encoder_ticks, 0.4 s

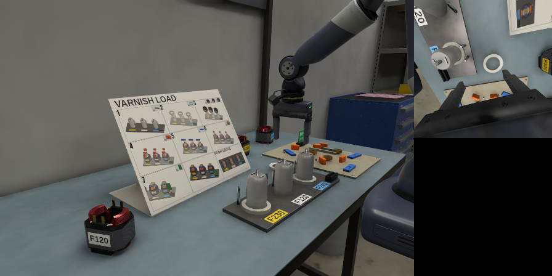R joints 0 25 102 -6 53 87, 441 -21 110, 1 -9 -100, 99 12 0, 88. Torso joints 528. Base. Camera 4 785 331, 69 -68 -25, -70 -72 0
2051,2334,3206,1977,2646,3036,88,528,0,0,2048

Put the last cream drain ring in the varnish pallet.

2009,2389,3227,1821,2539,3020,88,528,0,0,2048
